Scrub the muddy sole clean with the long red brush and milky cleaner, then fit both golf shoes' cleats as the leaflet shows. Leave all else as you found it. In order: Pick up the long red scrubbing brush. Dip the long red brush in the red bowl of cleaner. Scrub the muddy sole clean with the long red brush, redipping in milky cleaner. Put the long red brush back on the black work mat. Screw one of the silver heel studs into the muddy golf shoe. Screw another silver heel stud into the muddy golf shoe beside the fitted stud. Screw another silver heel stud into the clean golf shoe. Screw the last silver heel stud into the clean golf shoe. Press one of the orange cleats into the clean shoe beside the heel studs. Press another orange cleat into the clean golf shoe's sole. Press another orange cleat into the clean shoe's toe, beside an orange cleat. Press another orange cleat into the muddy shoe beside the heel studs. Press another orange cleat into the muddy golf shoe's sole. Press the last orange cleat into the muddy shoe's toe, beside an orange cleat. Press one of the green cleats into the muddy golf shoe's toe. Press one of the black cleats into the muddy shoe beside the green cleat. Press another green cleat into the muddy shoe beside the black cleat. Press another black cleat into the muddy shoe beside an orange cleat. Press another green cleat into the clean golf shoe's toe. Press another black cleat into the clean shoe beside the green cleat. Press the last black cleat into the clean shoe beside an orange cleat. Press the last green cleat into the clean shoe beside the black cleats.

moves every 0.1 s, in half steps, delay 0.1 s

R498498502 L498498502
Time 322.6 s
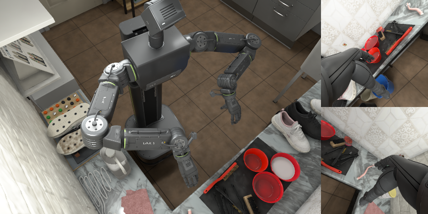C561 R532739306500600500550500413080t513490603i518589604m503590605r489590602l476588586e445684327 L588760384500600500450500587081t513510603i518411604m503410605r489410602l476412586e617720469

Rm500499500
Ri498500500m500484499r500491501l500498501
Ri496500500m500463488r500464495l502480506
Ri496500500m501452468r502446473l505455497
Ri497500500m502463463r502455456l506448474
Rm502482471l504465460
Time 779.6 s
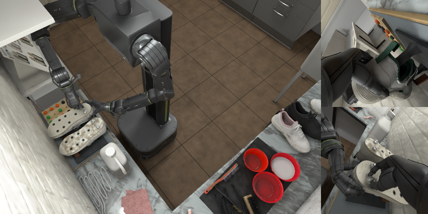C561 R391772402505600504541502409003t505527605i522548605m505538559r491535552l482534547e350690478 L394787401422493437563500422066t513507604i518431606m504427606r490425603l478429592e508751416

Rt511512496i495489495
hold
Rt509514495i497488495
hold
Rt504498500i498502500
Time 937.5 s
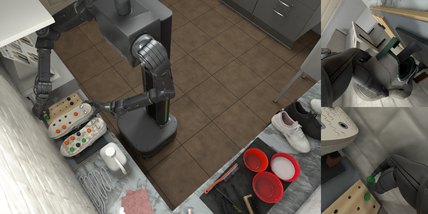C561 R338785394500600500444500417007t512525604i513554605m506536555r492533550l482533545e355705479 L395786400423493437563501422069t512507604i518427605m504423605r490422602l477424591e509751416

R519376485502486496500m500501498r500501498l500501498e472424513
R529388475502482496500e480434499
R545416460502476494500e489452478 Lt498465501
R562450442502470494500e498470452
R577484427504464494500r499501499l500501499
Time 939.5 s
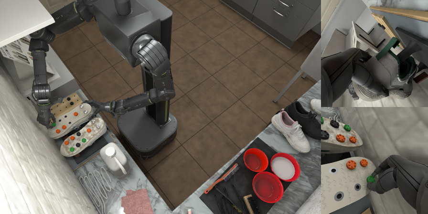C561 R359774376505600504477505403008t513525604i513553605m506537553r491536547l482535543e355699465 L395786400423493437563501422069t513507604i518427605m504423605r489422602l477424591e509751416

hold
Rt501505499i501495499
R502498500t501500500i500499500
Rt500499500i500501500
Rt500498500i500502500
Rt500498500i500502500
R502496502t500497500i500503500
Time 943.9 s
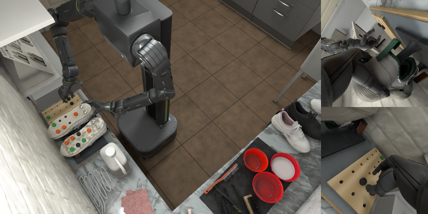C561 R360800430500600500435500424018t512519604i512561606m506537562r492534556l482533550e360712506 L395786400423493437563501423069t514508604i518429606m503424606r490423602l477425592e509750416

R504514496e499508486
R506530492e503518478
R506540492e507524476
R504540494e509524480
R502530498
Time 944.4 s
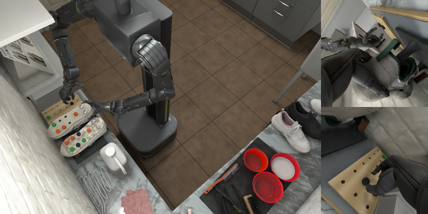C561 R360805429500600500435500424018t512519604i512561606m506537562r492534556l482533550e361715503 L395786400423493437563501422069t513508604i518429606m503424606r490423602l477425592e509751416

R502520500 Lt495467502
R502510500
hold
hold
hold
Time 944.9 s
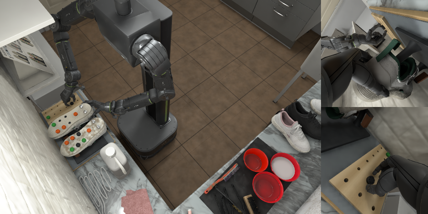C561 R360809429500600500435500424018t512519604i512561606m506537562r492534556l482533550e362716502 L395786400423493437563501422069t513508604i518429606m503424606r490423602l477424592e509751416

Rt500501501i500495500
Rt500503501i500493500
R502500500
Rt500505500i501493500
Rt500506500i501493500
Rt500506500i501493500
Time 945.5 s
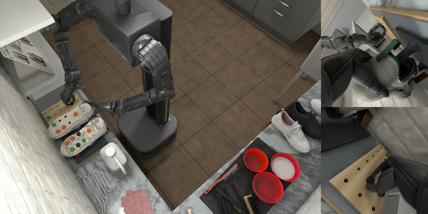C561 R360809428500600500435500424011t513522605i512555606m506537562r492534556l482533550e362716502 L395786400423493437563501422069t512508604i518429606m503424606r490423602l477424592e509751416

Rt500502500i501495499
Rt500506498i501491497r500500499l500500499
Rt501511496i502487495m500500497r500500497l500500498
Rt501514496i502485495
R504498502i502486495l501500498
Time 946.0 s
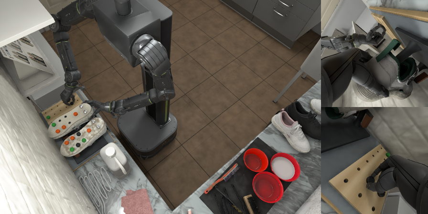C561 R360809428500600500435500424009t512523605i513552606m506537561r492534554l482533549e362716502 L395786400423493437563501422069t512508604i518429606m503424606r490423602l477424591e509751416

R504488502t501514496m500500497r500500498l501500498
R504472500r500500498
R504444496m500500497r500500498l500500498
R506416494
R509392486500498500500m500500498r500500498l500500498e477446519
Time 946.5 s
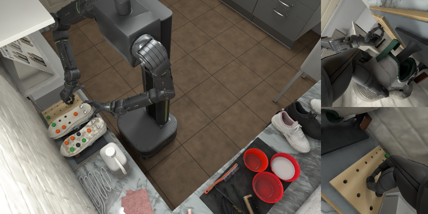C561 R361804428500600500435500424008t512523605i513552606m506537557r492534551l482533546e360713504 L395786400423493437563501422069t512508604i518429606m503424606r490423602l477424591e509751416

R509380480500496500500e473438515
R507374472500490498500m500500498r500500498l500501498
R505374466502484498500
R504374458502480498500
R504380448502478498500t502513496m500501498r500501499l500501499
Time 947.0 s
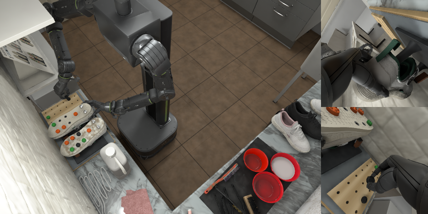C561 R362779423500600500439501421008t512523605i513552606m506537554r492534549l482534544e355700507 L395786400423493437563501422069t512508604i518429606m503424606r490423602l477424591e509751416

R505404424502474496500e474450451 Lt497468502r501506501
R506436400502470496500e475464421
R506470382504468496500e482484393
R505494372502468496500i502487496r500501499e492498382 Lr500505500
R505508370502470496500e499502378
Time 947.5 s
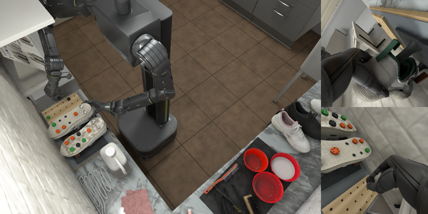C561 R362764405503600503457504410009t513523604i513552606m506538553r492535548l482535543e350694491 L395786400423493437563501422069t512508604i518429606m503424606r490423603l477424591e509750416

R505512372500470498500
R506512388500474498500
R505508410500480500500
R504504446
R503502474498494500500
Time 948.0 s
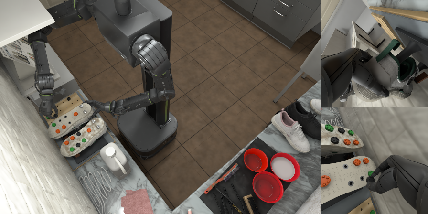C561 R363766381504600505475506403009t513524604i513552606m506538553r492535547l482535543e352694470 L395786400423493437563501422069t512508604i518429606m503424606r489423603l477424591e509751416

hold
R502500500498500500500
hold
Lt498468502
hold
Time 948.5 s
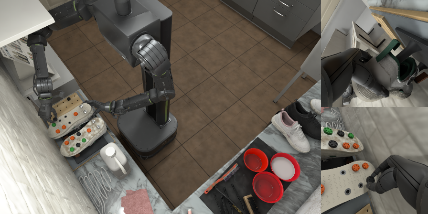C561 R363766379504600504476505403009t513524604i513552606m506538553r492535547l482535543e353694469 L395786400423493437563501422069t512508604i518429606m503424606r489423603l477424591e509751416

hold
hold
R502500502
hold
R502500502
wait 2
R508514510498500496500
R513530518496498494500
R515540517
R510536512
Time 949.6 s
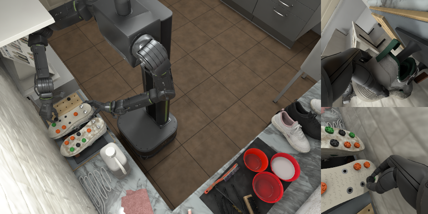C561 R364769381506600503476504403009t513524604i513552606m506538553r492535547l482535543e353697471 L395786400423493437563501422069t513508604i518429606m503424606r489423603l477424592e509751416

R506526504
R504518502
hold
hold
hold
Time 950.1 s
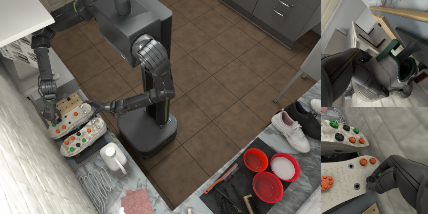C561 R365774382507600502477504403009t513524604i513552606m506538553r492535547l482535543e354699471 L395786400423493437563501422069t513508604i518429606m503424606r490423603l477424591e509751416

R502500500t500507499i501493498
R502498500t499500500i500499500
Rt500499500i500501500
Rt500499500i500502500
Rt501498500i500502500
R502496502t500497500i499503500
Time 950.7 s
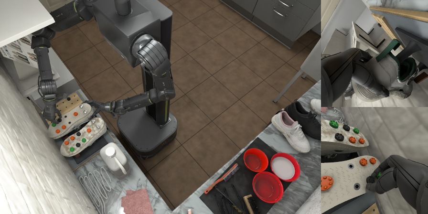C561 R365774382507600502477504403012t513521605i513554606m506538553r492535547l482535543e354699471 L395786400423493437563501422069t513508604i518429606m503424606r490423603l477424591e509751416

R500482500t500494500i500508500m500498503r500500502l500500502
R500468504t500496500i500506499m500499503r500499503l500499503e492476502
R505468522t500499500m499499506r500497504l500499505
R511480540m499500505r500499505
R511496540m499500505
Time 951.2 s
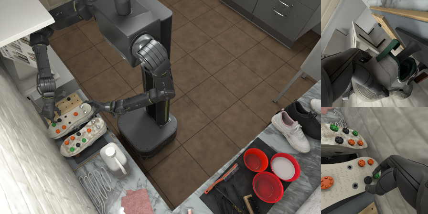C561 R365770384507600502477504403018t513517605i513561605m505537558r492533551l482534547e352696474 L395786400423493437563501422069t513508604i518429606m503424606r490423603l477424591e509750416

R509508524m500500502
R506518510m500500502r500500502l500500501
R504522504m500500502
R504524504r500500502l501499502
R506528506
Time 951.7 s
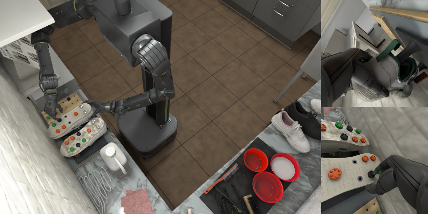C561 R366772387507600502477503403017t513518605i513560605m505536561r492534555l482533549e352698477 L395786400423493437563500422069t512508604i518429606m504424606r490423603l477424591e509750416

R504526506m500500501 Lt499468502l498503501
hold
R504522504i500502502
R506522504 Lt502468503i499517498
R506522504
Ri501503502
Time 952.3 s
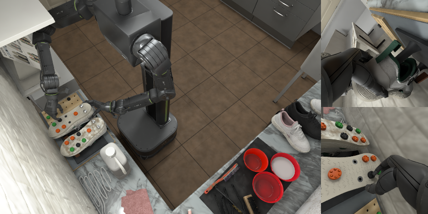C561 R366772388506600500476501403017t513518605i512559605m505536562r492534556l482533550e352699477 L396786400422493437563499422069t511508604i518429606m504424606r490423603l477424591e509750416

R504510504i501504502
R502488502
R498472512506508498500i501504502 Lt503467503
R495464530504522500500
R492464552502536502500i500499500
R495472568502544504500i499498499e496498556
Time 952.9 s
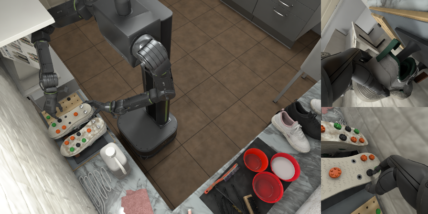C561 R365768390507600502470504405019t513518605i513563607m505536562r492534556l482533550e351697482 L395786400423493437563500423069t515508604i517429606m503424606r489423603l476425592e509751416

R493480574502546504500i499497499e498498556
R493484574502546504500 Lt498468502i500519498
R493486574502546504500i500499499
R493488572500548506500 Lt497468502l500501500
R493496572500548506500
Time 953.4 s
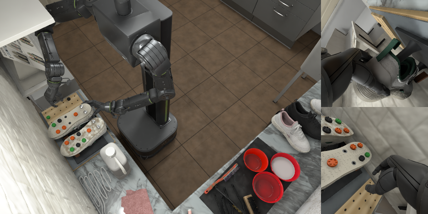C561 R363764406505600501440503420018t513518605i513560606m505536562r492534556l482533550e352697494 L395786400423493437563501423068t515507604i518429606m503424606r489423603l476425592e509750417

R493504568500548504500
R489526572502544504500 Lt495468502
R483558579502538504500
R477586583502532504500e518524541
R475604581502530502500
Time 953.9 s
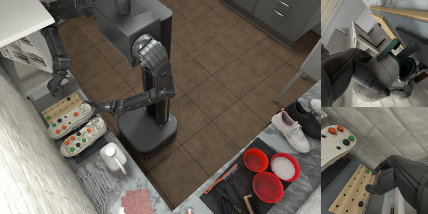C561 R360769421502600500418501443018t513518605i513560605m505536562r492534556l482533550e355702504 L395786400423493437563501423068t514507604i518429606m503424606r489423603l477425592e509750416

R475614575502526502500
R477618569502524502500
R480612557500518502500 Lt495468502r501505500
R486598543e516534499
R493570526
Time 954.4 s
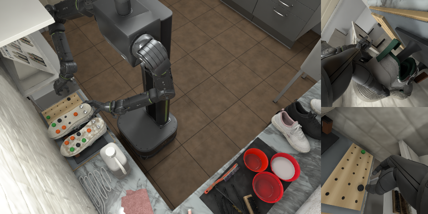C561 R355793436501600500409501459018t513518605i513560605m505536562r492534556l482533550e359709507 L395786400423493437563501423068t514507604i518429606m503424606r490423603l477425592e509750416

R499538514
hold
hold
Lt494468502l500502501
hold
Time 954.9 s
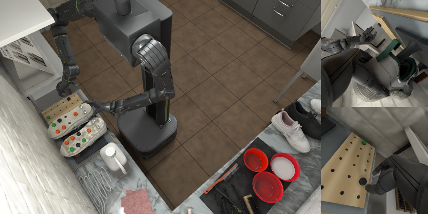C561 R354800438500600500409500459018t513518605i513560605m505536562r492534556l482533550e360711507 L395786400423493437563501423068t514507604i518429606m503424606r490423603l477425592e509751416

hold
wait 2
R502498498
hold
hold
R502516494
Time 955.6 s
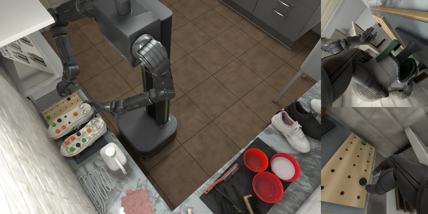C561 R354800438500600500409500459018t513518605i513560605m505536562r492534556l482533550e360711507 L395786400423493437563501422069t512507604i518429606m504424606r490423603l477424591e509751416

R502532492 Lt497468502i500518498
R502542492
R502538494
R502530498
R504520500
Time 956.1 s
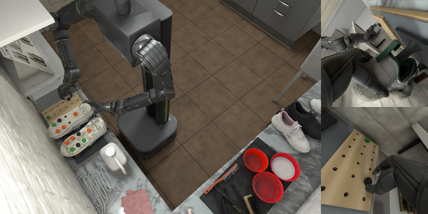C561 R354808437501600500409501459018t513518605i513560605m505536562r492534556l482533550e361716503 L395786400423493437563501422068t512507604i518429606m504424606r490423603l477424591e509751416

R504510500
R502504500 Lt498468502l499503501
hold
hold
hold
Rt500505500i500496500
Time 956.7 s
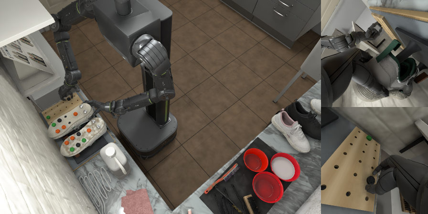C561 R354809437500600500409500459018t513518605i513560605m505536562r492534556l482533550e362716503 L395786400423493437563501422068t513507604i518429606m504424606r490423603l477424591e509751416

hold
Rt500505500i500496500
Rt500505500i500496500
Rt499505500i500496500
Rt499502500i500496500
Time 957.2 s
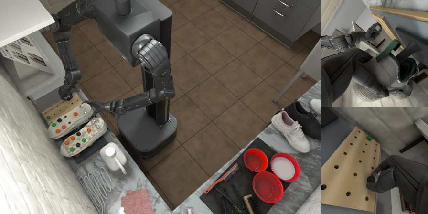C561 R354809437500600500409500459009t513524605i513555605m505536562r492534556l482533550e362716503 L395786400423493437563501422068t513507604i518429606m504424606r490423603l477424591e509751416

Ri500499500
Rt500506498i500495498m500500499r500500499l500500499
Rt501511497i501491497m500500497r500500497l500500498
Rt502514496i502488496
R502492500m500500497l501500498 Lt499468502l500503501
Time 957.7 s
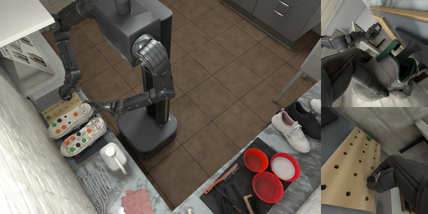C561 R354809437500600500409500459007t513525605i513554605m505536560r492534554l482533548e362716503 L395786400423493437563501422068t513507604i518429606m504424606r490423603l477424591e509751416

R502480500m500500497r500500498l501500498
R504454498r500500498
R506424494m500500497r500500498l500500498e481460517
R511398486500496500500
R517382473500490500500i501489497m500500497r499500498l500500498
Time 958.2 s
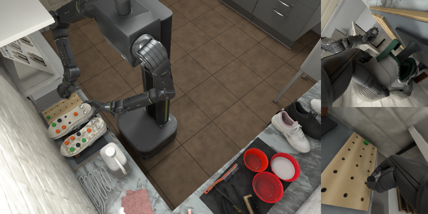C561 R354798436500600500409500459007t513526605i513554605m505537556r492534551l483533546e359711505 L395786400423493437563501423068t514507604i518429606m504424606r490423603l477424592e509750416

R524376459500482498500
R530374447500474498500
R534378439502466498500m500501498r500501498l500501499e475450485
R537382431500462498500e475452473
R539398422500460496500
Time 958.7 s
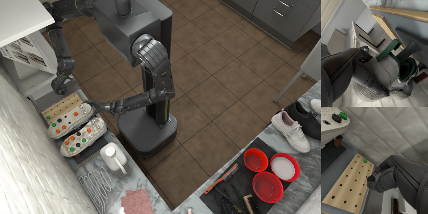C561 R360773425501600500418501443007t513526604i513554605m505537553r492534549l482534544e355701505 L395786400423493437563501423068t514507604i518429606m504424606r490423603l477424592e509750416

R539422410500458496500
R540450400500454496500r500501499l500501499 Lt497468502l501503501
R540478390500454496500
R540496384498452496500e494500404
R542506382498454496500e500500398
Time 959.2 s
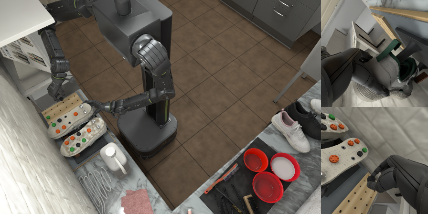C561 R368763404504600501441503420007t513526604i513554605m505538553r492535547l482535543e352698490 L395786400423493437563501423068t514507604i518429606m504424606r490423603l477425592e509751416

R542510380498452496500
R542512382498454496500
R538510390498456496500
R533508409498464496500
R524504435498474498500
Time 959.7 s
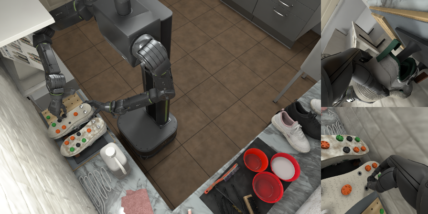C561 R376765380507600503470505405007t513526604i513554605m505538553r492535547l482535543e354698469 L395786400423493437563501423068t514507604i518429606m504424606r490423603l478425592e509750416

R513502463
hold
hold
R500500502498500500500
hold
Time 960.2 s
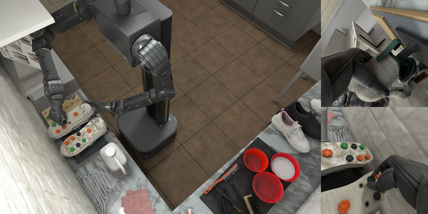C561 R377766376507600502476504403007t513526604i513554605m505538553r492535547l482535543e355698465 L395786400423493437563501422068t514507604i518429606m504424606r490423603l478425592e509750416

hold
R510514512502500500500
R519528519502498500500
R521538519e504516502
R514536511
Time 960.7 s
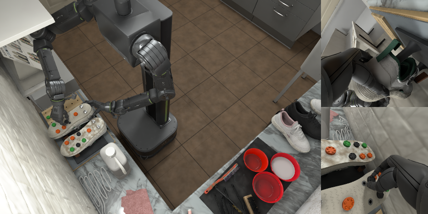C561 R379769378507600503477504403007t513526604i513554605m505538553r492535547l482535543e355700466 L395786400423493437563501422068t514507604i518429606m504424606r490423603l478425592e509750416

R508526506
R504516502
R502508502
Lt496468501i499519497m501510498
hold
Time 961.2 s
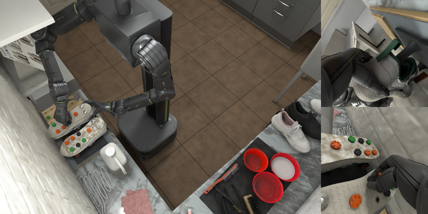C561 R380773378507600503477504403007t513526604i513554605m505538553r492535547l482535543e356702466 L395786400423493437563501422068t514507604i518429606m504424606r490423603l478425592e509751416

hold
Rt501506499i501494499
R502498500t499500500i500500501
Rt500499500i500501500
Rt500498500i500502500
Rt500498500i500502499
R502496502t500497500i500503500
R500482502t500495500i500504500m500499504r500499502l500500502
